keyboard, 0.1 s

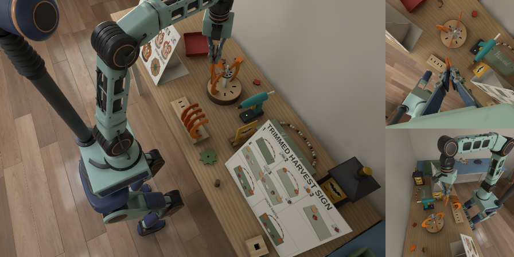R 83 722 708, 0 100 -1, 98 0 -18, 5. Base. Camera 1061, 0 87 49, 100 0 0

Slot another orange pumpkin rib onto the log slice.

> d8 f6 w5 q4 x5
